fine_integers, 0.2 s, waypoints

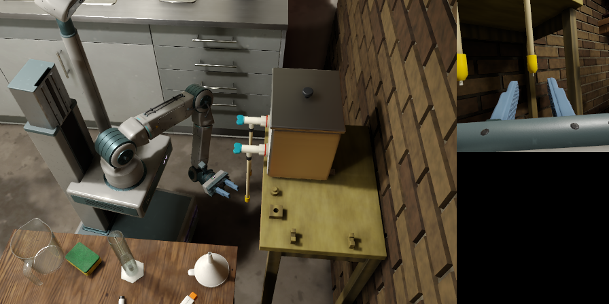R 463 80 580, 80 -47 36, -51 -86 -1, 38. Base. Camera 696 -789 2021, -16 58 -80, 97 25 -2
46265,7992,58033,15098,-4192,22104,3776,0,0,0

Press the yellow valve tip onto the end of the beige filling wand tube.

done
